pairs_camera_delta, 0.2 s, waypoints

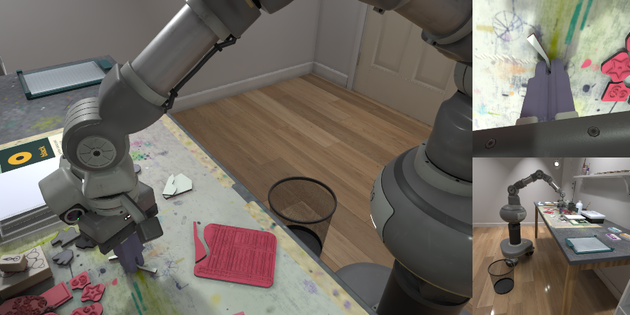R -159 155 549, 1 81 58, -59 47 -65, 3. Camera 1215, -1 -81 -58

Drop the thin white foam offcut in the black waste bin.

position x=+2 y=-37 z=-21 rotation rx=+0.0 ry=+0.4 rz=+0.5 grip=-2
